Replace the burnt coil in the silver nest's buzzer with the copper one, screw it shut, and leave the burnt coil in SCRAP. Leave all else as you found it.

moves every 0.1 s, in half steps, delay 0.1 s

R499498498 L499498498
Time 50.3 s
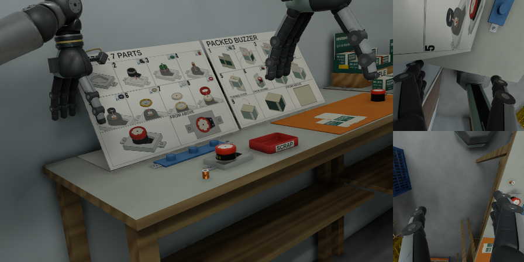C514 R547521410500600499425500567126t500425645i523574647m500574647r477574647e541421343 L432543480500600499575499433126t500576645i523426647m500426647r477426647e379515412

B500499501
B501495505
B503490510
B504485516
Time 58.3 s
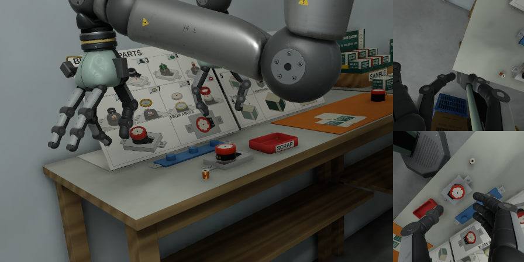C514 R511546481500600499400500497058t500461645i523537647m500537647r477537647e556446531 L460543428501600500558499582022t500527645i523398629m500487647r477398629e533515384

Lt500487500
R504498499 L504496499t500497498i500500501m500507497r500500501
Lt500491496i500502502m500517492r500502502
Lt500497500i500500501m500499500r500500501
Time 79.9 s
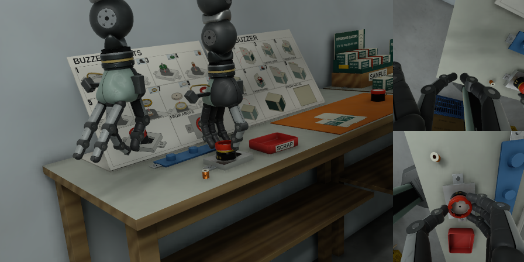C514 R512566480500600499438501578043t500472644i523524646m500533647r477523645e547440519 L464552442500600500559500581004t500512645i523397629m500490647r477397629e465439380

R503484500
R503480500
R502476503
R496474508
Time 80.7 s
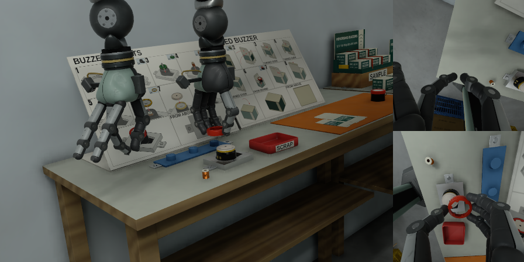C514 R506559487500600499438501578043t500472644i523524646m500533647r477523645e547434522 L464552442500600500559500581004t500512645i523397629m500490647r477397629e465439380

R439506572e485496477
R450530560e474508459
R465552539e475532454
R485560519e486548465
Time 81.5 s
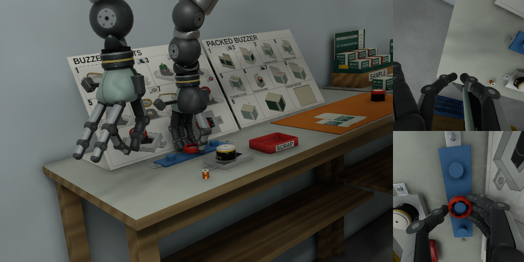C514 R493574502500600499438501578043t500472644i523524646m500533647r477523645e542442512 L464552442500600500559500581004t500512645i523397629m500490647r477397629e465440379

hold
hold
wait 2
Rt500506499i500498500m500492499r500498500
Rt500501500i500500501m500499500r500500501
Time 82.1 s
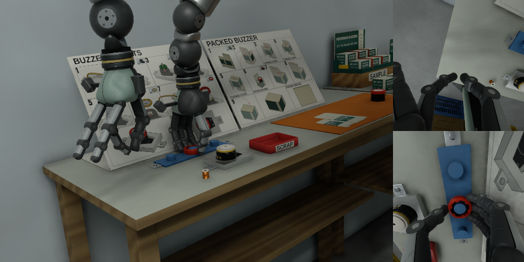C514 R492574502500600500438500578043t500472644i523524646m500533647r477523645e542443511 L464552442500600500559500581004t500512645i523397629m500490647r477397629e465440380

Rt500499500i500501500m500501500r500501500
hold
Rt500500499i500502500m500501500r500502500
R504500502t500499500i500502500m500501500r500502500
Rt500495500i500507500m500505500r500507500
Rt500492501i500513501m500506500r500514501
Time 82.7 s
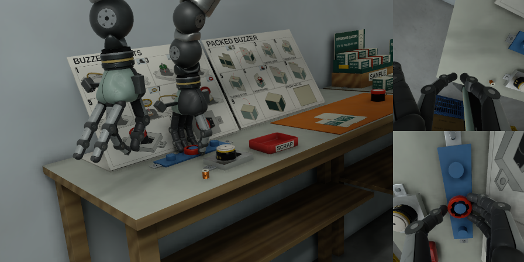C514 R493574502500600500438500578048t500470644i523525646m500535647r477524645e542443511 L464552442500600500559500581004t500512645i523397629m500490647r477397629e465440380

R503500500t500493500i500515501r500516501
Ri500514501m500501500r500515501
Rt500498500i500504500r500507501
Ri500498500m500498500r500499500
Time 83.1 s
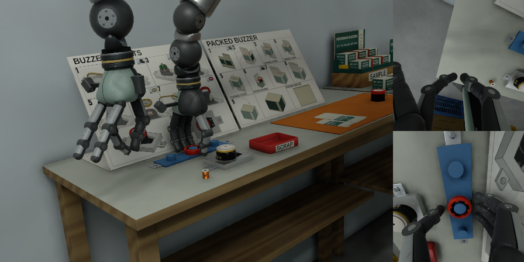C514 R493574502500600500438500578059t500463645i523540647m500539647r477540646e542443511 L464552442500600500559500581004t500512645i523397629m500490647r477397629e465440380

R503490500i500496500m500497499r500496500
R504474499r500496500
R511456492501500502500m500498500
R521438479
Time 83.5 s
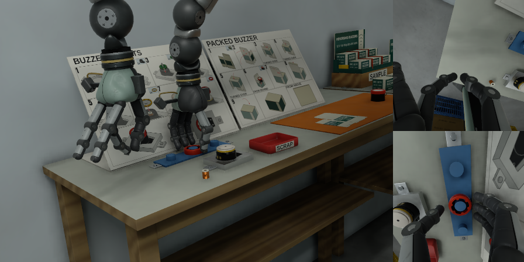C514 R493571502500600500438500578057t500462645i523537647m500537646r477537647e542441512 L464552442500600500559500581004t500512645i523397629m500490647r477397629e465440379

R541448459501500502500
R561476438
R568500428501500502500
R562504436
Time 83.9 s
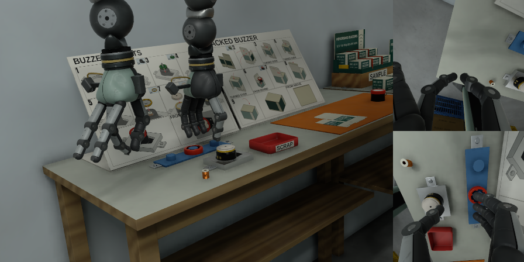C514 R503563491498600501438498578056t500462645i523537647m500536647r477536647e543431516 L464552442500600500559500581004t500512645i523397629m500490647r477397629e465440379

R550502450
R531502469502500499500
R518502481
hold
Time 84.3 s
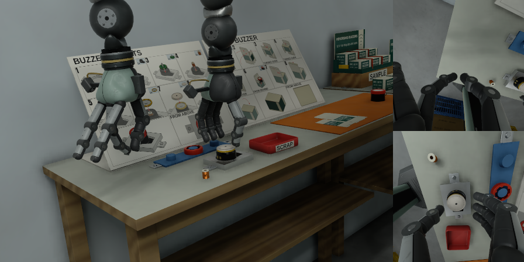C514 R511564481498600502438497578056t500462645i523537647m500536647r477536647e543431514 L464552442500600500559500581004t500512645i523397629m500490647r477397629e465440380

R504498499
hold
hold
R500510500t500503500i500496500m500496500r500497500e504520505
R499522498i500499500m500498500r500499500e506540508
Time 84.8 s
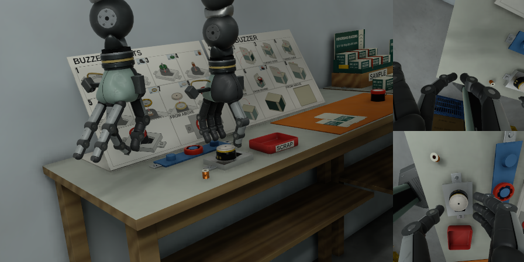C514 R512564481498600502438497578056t500462645i523536647m500536647r477536647e542431514 L464552442500600500559500581004t500512645i523397629m500490647r477397629e465440380

R502524499t500508499i500496499m500496499r500496499
R503516500t500502500i500498500m500498500r500498500
R503506500t500504500i500497500m500497500r500497500
R502502499t500499500i500499500m500499500
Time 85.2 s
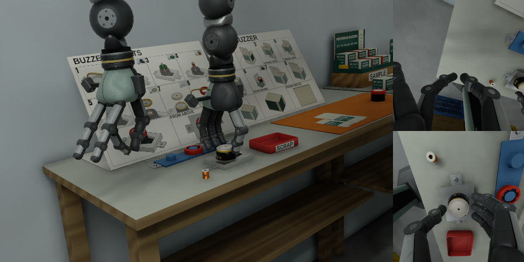C514 R511568481498600502438497578048t500467645i523533646m500532646r477533646e543437515 L464552442500600500559500581004t500512645i523397629m500490647r477397629e465440379

Rr500499500
Rt500499500
Rt500501500i500499500m500498500r500499500
Rt500504500i500495500m500495500r500495500
hold
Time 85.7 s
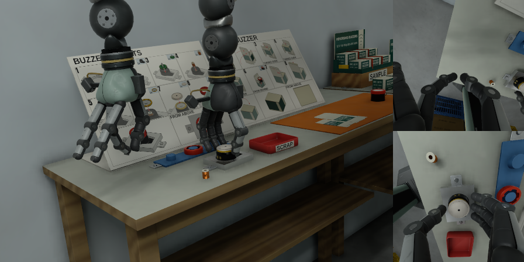C514 R511569480498600502438497578046t500467645i523532646m500531646r477532646e543437514 L464552442500600500559500581004t500512645i523397629m500490647r477397629e465440379

Rt500504500m500495500r500495500
Rt500504500i500496500m500500501r500495500
Rt500504500i500496500
Rt500501500i500499500m500498499r500501500
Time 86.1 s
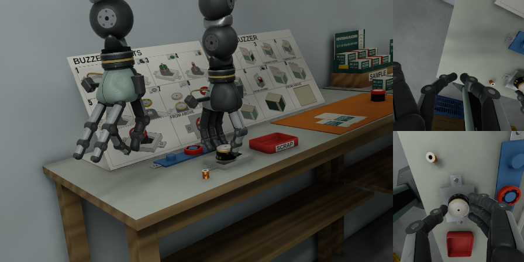C514 R511569480498600502438497578040t500471645i523526646m500529647r477526646e543437514 L464552442500600500559500581004t500512645i523397629m500490647r477397629e465440379

Ri500501500r500502500
R503498500t500502500i500500501m500495499r500499500
R503492500i500499500r500499500
R503486500i500499500
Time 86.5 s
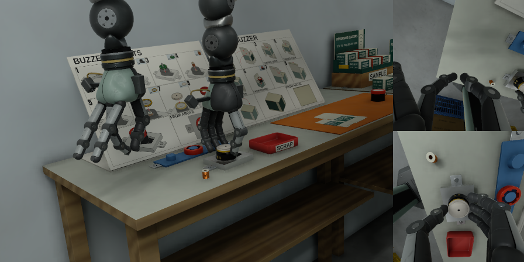C514 R511569480498600502438497578039t500471645i523526647m500528647r477526646e543437514 L464552442500600500559500581004t500512645i523397629m500490647r477397629e465440379

hold
hold
hold
R503488500
R504478502 L504498502
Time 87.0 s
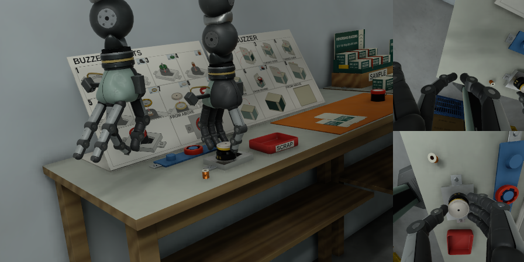C514 R511567480498600502438497578039t500471645i523525647m500528647r477525646e543436515 L464552442500600500559500581004t500512645i523397629m500490647r477397629e465440379

R505468504 L516500511
R513462508 L531502521
R535460529500508500500 L553506540
R562468551500516500500 L571508557
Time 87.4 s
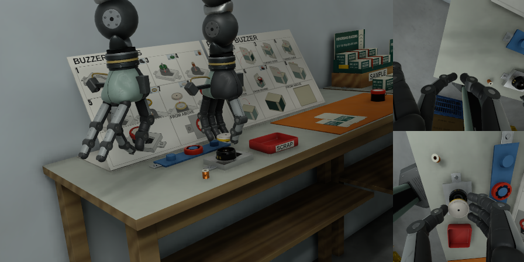C514 R512561481498600502438497578039t500471645i523525647m500528647r477525646e544431517 L467553444500600500559499581004t500512645i523397629m500490647r477397629e465441382

R578480566500524500500e561498584 L584512567
R582492568498530501500e580520595 L584512567
R585498569500534500500e588528589 L585512569
R584498567500534500500e595524581 L584512567
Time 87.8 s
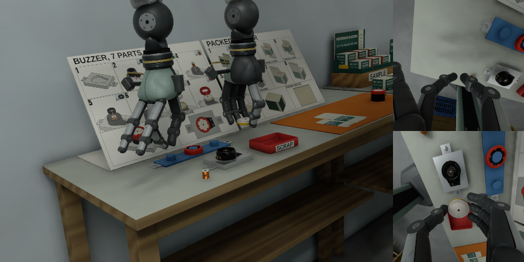C514 R527556494498600502452497588039t500471645i523525647m500528647r477525646e557429534 L483555458500600500559500581004t500512645i523397629m500490647r477397629e468445396

R581496567500532500500e605526576 L582510565500500500500
R581496567500532500500e615526568 L583512563
R581498567500534500500e616520557 L574510557
R581498567500534500500e621518546 L562508548
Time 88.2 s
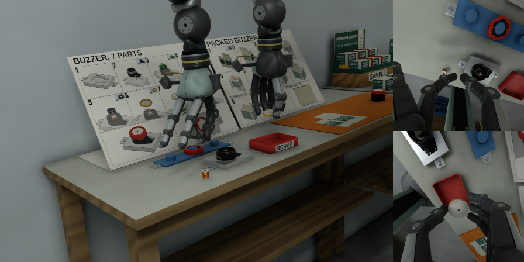C514 R545556509498600503475497597039t500471645i523525647m500528647r477525646e580434551 L501558472500600500559500581004t500512645i523397629m500490647r477397629e475450413

R581498567502534499500e618512536 L543506530
R580496565502534499500e625510528 L526502518
R577496565500532500500e625508516 L510500507500500500500
R580496565500534500500e619502505
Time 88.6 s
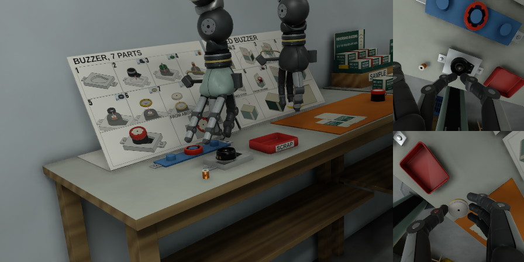C514 R562556524499600503501497600039t500471645i523525647m500528647r477525646e607437559 L511560481500600500559500581004t500512645i523397629m500490647r477397629e481453422

R574496561500534500500
R563498550500532500500
R544498534502526499500e560504492
R527498522502518499500e540510493
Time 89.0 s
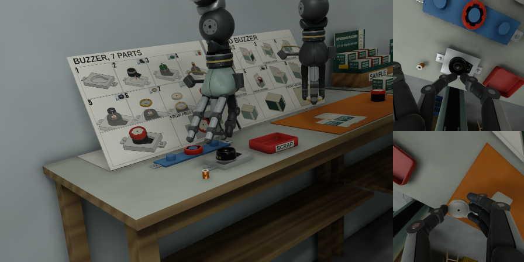C514 R578555537500600503526498597039t500471645i523525647m500528647r477525646e632437559 L512560481500600500559500581004t500512645i523397629m500490647r477397629e482453423

R512498509502510499500e516504498 L499500496
R503498500
hold
hold
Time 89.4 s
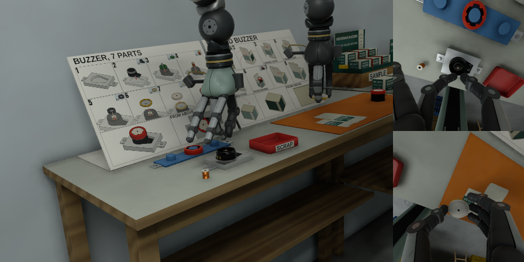C514 R582555540501600503534497594039t500471645i523525647m500528647r477525646e637438558 L511560481500600500559500581004t500512645i523397629m500490647r477397629e482453423

hold
hold
R499496496
R498496494 L499498496
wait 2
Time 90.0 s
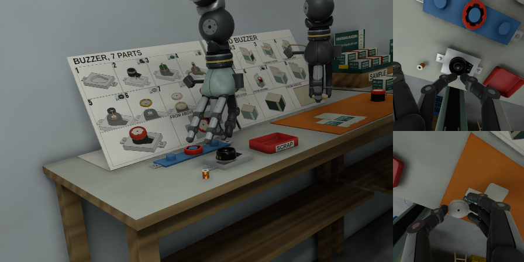C514 R582555540501600503534497594039t500471645i523525647m500528647r477525646e637438558 L511560481500600500559500581004t500512645i523397629m500490647r477397629e482453423

hold
L500510497
L499522496
L499530496
